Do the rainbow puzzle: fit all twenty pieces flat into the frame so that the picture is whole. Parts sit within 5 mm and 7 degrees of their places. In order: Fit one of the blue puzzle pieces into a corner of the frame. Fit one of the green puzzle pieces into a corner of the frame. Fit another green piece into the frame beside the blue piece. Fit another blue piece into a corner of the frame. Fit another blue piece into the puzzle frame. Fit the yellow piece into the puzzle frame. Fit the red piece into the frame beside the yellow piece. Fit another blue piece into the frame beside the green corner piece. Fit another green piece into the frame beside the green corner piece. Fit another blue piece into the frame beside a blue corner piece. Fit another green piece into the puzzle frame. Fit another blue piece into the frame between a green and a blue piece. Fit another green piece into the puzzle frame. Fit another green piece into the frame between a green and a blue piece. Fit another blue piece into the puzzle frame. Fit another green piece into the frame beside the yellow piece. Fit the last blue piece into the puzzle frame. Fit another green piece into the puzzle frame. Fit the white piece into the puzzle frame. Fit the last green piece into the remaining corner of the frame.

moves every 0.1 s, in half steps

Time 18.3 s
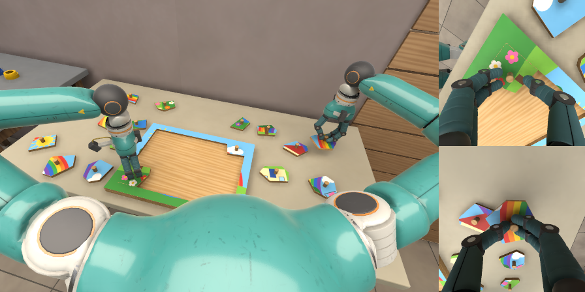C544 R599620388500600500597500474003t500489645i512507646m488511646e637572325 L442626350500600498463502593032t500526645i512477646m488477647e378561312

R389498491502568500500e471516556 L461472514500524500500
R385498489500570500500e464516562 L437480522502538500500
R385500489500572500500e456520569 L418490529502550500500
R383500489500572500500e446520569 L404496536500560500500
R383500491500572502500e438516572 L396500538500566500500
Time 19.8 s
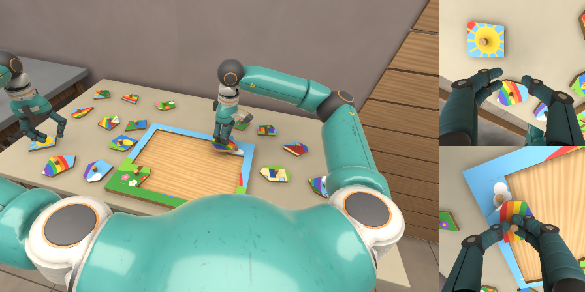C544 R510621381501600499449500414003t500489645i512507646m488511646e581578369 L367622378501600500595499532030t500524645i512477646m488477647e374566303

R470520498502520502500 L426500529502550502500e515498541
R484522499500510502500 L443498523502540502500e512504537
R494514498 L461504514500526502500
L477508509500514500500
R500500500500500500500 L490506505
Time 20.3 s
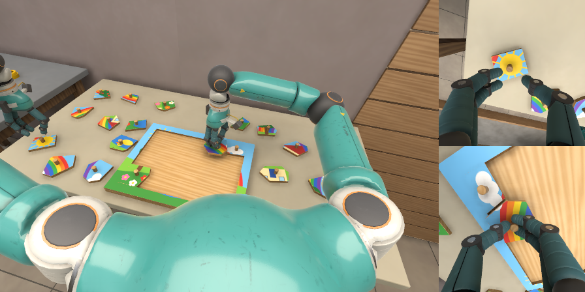C544 R505625380500600500441500420003t500489645i512507646m488511646e577580370 L353623383501600500600499501030t500524645i512477646m488477647e377567312

L498502502502502502500
hold
hold
R502506500 L500512502t500497500i500504500m500504500
R502510500 L500524504498500500500t500496500i500505500m500505500
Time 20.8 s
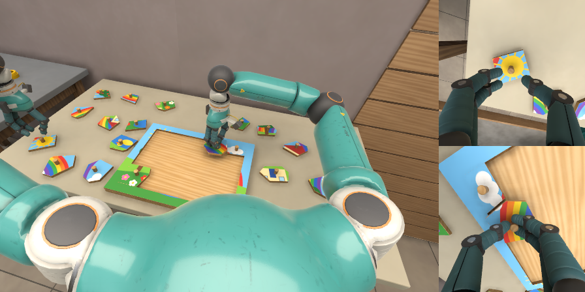C544 R505625380500600500440500420003t500489645i512507646m488511646e577580370 L352624384500600501600500501029t500524645i512478646m488478646e377567312

R502514500 L500534504
R500514500 L500536502t500496500i500505500m500505500
R500512500 L500530500t500496500i500505500m500505500
R500510500 L500522500i500505500m500505500
R502508500 L500512500t500496501i500505500m500505500
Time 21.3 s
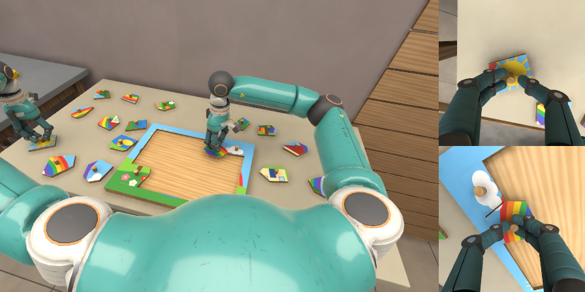C544 R506629380500600500440500420003t500489645i512507646m488511646e578582370 L352632384500600500600500500015t500518645i512485647m488485647e377570313

R502506502 Lt500496501i500505500m500505500
R502504502 L500500500t500496500i500505500m500505500
R502504500 Lt500495500i500505500m500505500
Lt500495500i500505500m500505500
Lt500497500i500505500m500505500
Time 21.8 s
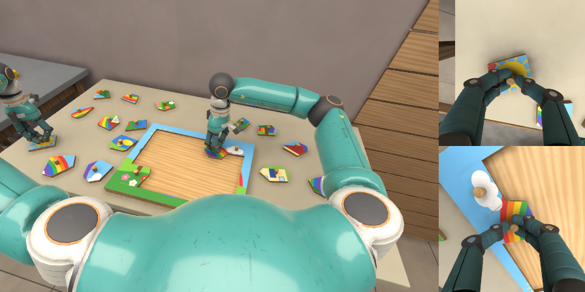C544 R506630381500600500440500420003t500489645i512507646m488511646e578583370 L352633384500600500600500500003t500512646i512492647m488492647e377570313

Lt500499499i500501499m500501499
hold
L500498500
R502502500 L500488500
Rt500499500i500501500m500501500 L500476500t500499500i500501500m500501500
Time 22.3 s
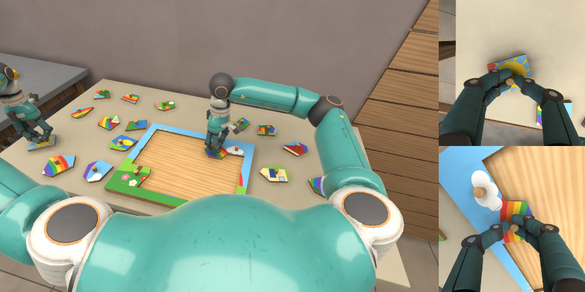C544 R506630381500600500440500420002t500489645i512507646m488511646e578583370 L352632384500600500600500500002t500512645i512492646m488492646e377570313

Rt500497500i500502500m500502500 L504466500500498500500
Rt500496500i500504500m500504500 L512460501500492500500
R502496500t500494500i500505500m500505500 L528460504500480500500
R502490500t500486500i500517500m500514500 L544466505500470500500
R498480498t500489500i500513500m500514500 L567478508500454500500
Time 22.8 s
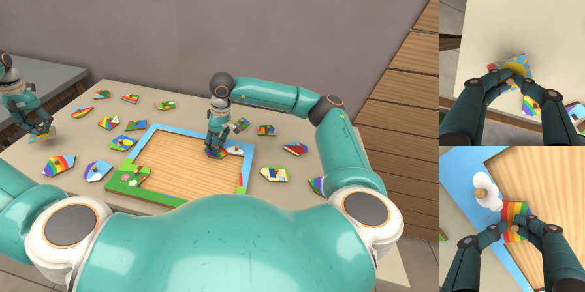C544 R507629381500600500440500420016t500482645i512514646m488517646e578582370 L358622385500600500599500514002t500512646i512492647m488493646e377567312

R494472496500498500500m500508500 L585486509500440498500
R485468487500486500500t500498500m500501500 L597494510500432498500e502488500
R472472476500474500500 L605498512500426500500e506484504
R453480459500458500500 L609500513500422500500
R439488446500444500500e440472502 L607500512498422498500
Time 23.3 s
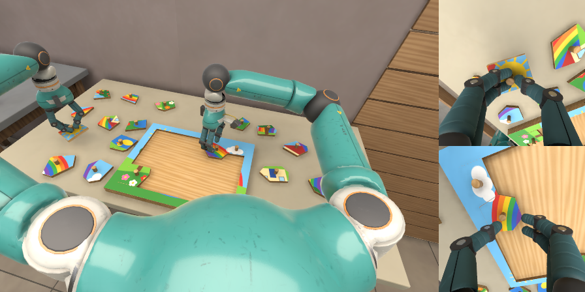C544 R500622375500600500457500410031t500475645i512523646m488524646e572579370 L384620388499600501572500570002t500512646i512492647m488493646e378564312

R428494436500434500500e434462498 L607500512498422498500
R424498430500430500500 L607500512500422500500
R422502429500428500500 L607500514500422500500
R420502431500430500500 L607500514500422498500
R426500436500434500500 L607498514500422498500
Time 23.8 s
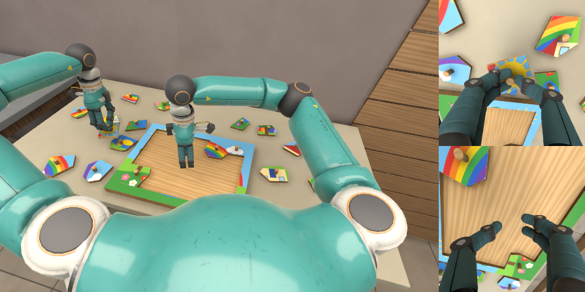C544 R479621357501600501520500402031t500475645i512523646m488524646e551574369 L413620391500600500508500600002t500512646i512492647m488493646e383562322

R432500440498438502500 L607498512500424500500e539484548
R445500449498448502500 L607500512500424500500
R458500462500460500500 L607500512500424500500
R472500476500474500500 L597500512500428500500
R483500485500486500500 L587502511500436498500
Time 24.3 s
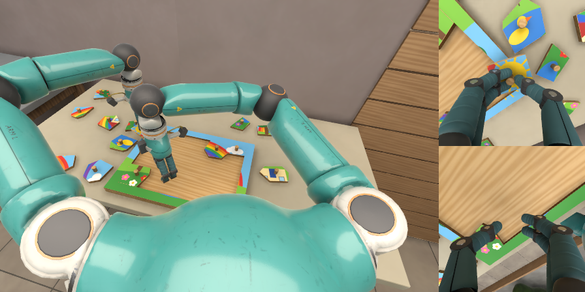C544 R466621345501600500559500420031t500475645i512523646m488524646e536574364 L442620394499600500443499582002t500512646i512492647m488493646e395559335

R492500494500494502500 L569508508500450498500
R498500498 L548514505500464500500
L528520502500478500500e519498515
L514522501500488498500
L506514502
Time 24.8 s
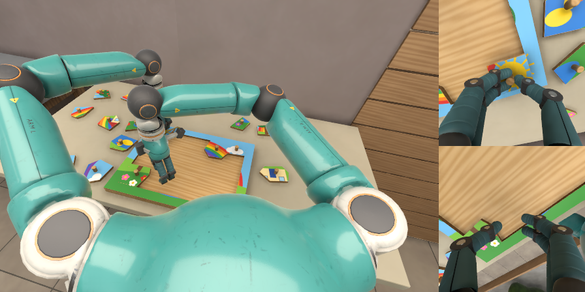C544 R465621344500600500562500421031t500475645i512523646m488524646e535574364 L454624395500600500421500561002t500512646i512492647m488493646e402558341

L500506500
hold
hold
L498504500500504500500
L496510500500506500500
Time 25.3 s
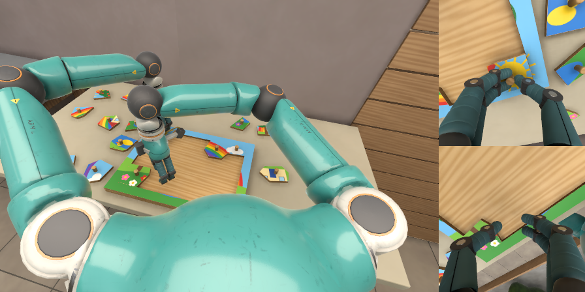C544 R465621344500600500561500421031t500475645i512523646m488524646e535574364 L454625395500600500422500562002t500512646i512492647m488493646e402559341

L498514500
L500514500
L500514500
L498512500
L498508502
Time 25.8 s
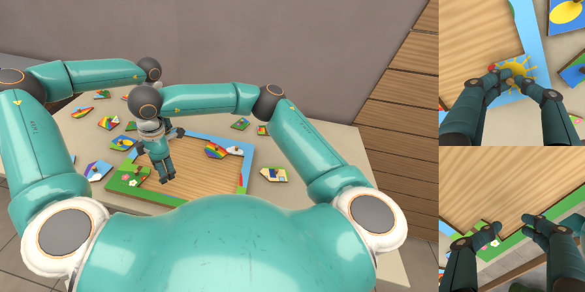C544 R465621344500600500561500421031t500475645i512523646m488524646e535574364 L453629395500600500422500563002t500512646i512492647m488493646e401560341

L498504502
L498504502
L498504502
hold
L500502500
hold
Lt500499500
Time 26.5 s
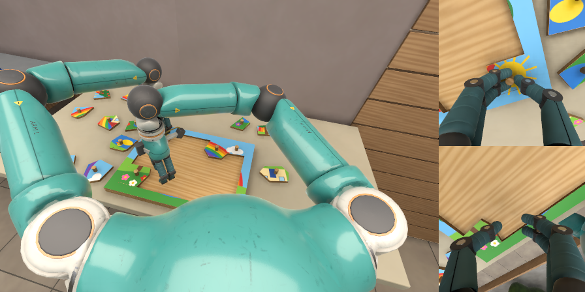C544 R465621344500600500561500421031t500475645i512523646m488524646e535574364 L453630395500600500422500563002t500511645i512492647m488492647e402561341

hold
R494502502500498500500 Lt500502500i500497500m500497500
R488502503500496500500 L500502502t500508500i500490500m500490500
R478504503500494500500 Lt500512500i500486500m500486500
R472506506500492500500 L498500502t500513500i500486500m500486500
R478504505500494500500 L498496500t500510500i500492500m500492500
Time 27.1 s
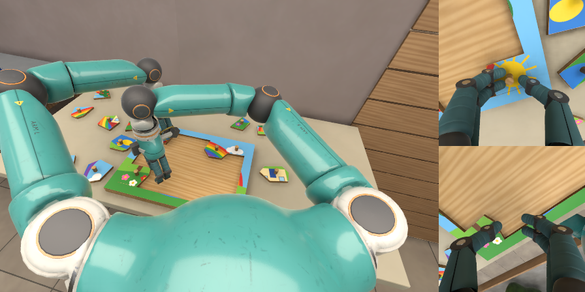C544 R460622345500600500565500424031t500475645i512523646m488524646e532574363 L453630396500600500422500563023t500521645i512480647m488480647e402561341

R486502503500496500500 L500490500t500507500
L500478500t500501500
L494470502
L480470505t500498500
L465474510
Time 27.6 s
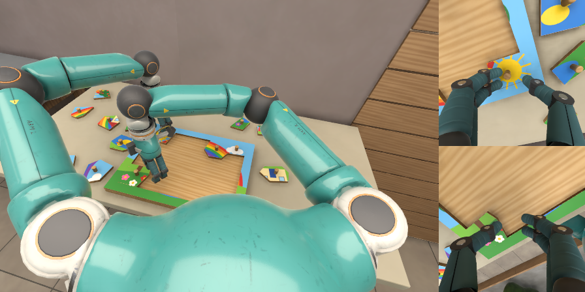C544 R459622346500600500566500425031t500475645i512523646m488524646e530574362 L451624396500600500422500563031t500525645i512477647m488477647e401559340

L441482518t500499500
L423488523
L407496526e479500481
L402500528e481502483
L402502530
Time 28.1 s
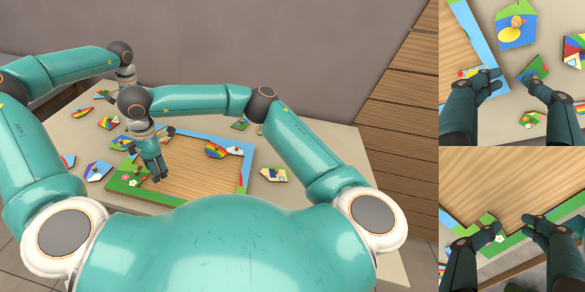C544 R459622346500600500566500425031t500475645i512523646m488524646e530574362 L430621402501600500422501563030t500525645i512477647m488477647e395560335

L402504530500502502500
L405502528
L413502523
L429500520
L447502515
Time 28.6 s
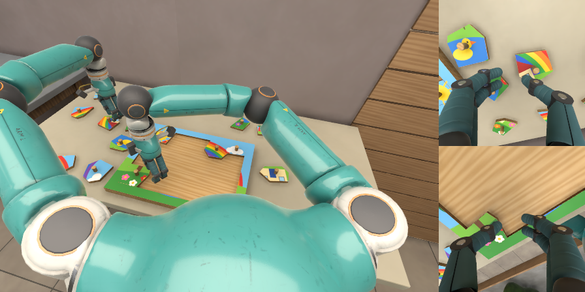C544 R459622346500600500566500425031t500475645i512523646m488524646e530574362 L406622409500600500423500563030t500525645i512477647m488477647e394563335

L465504510
L478508507
hold
hold
hold
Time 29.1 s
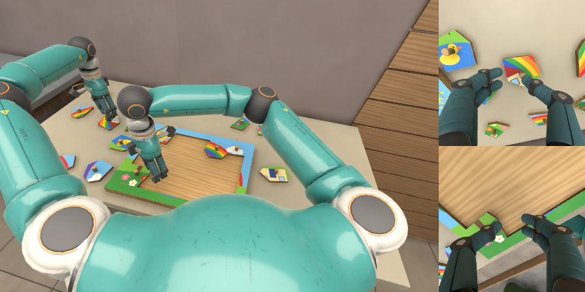C544 R459622346500600500566500425031t500475645i512523646m488524646e530574362 L401623411500600500423500564030t500525645i512477647m488477647e394565336

hold
hold
B500503499
B500507498
B501512496
B501516494
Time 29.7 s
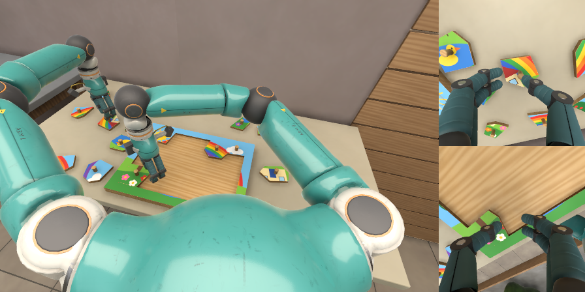C544 R457622346500600500566500425031t500475645i512523646m488524646e528574362 L399623412500600500423500564030t500525645i512477647m488477647e392565337

B501521492
L498500500 B501525491
B502528490
B502531489
B502534488
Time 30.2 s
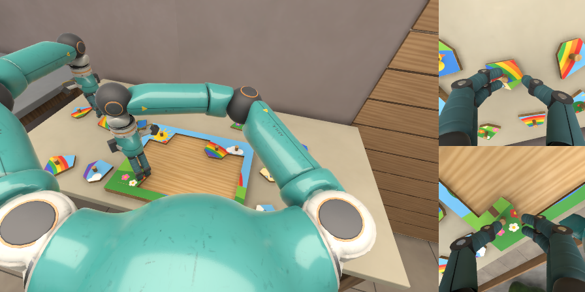C544 R446622348500600500563500422031t500475645i512523646m488524646e518574361 L391623415500600500425500567030t500525645i512477647m488477647e381565341

B502536487
B502537487
B502537487
B502537487
B502536487
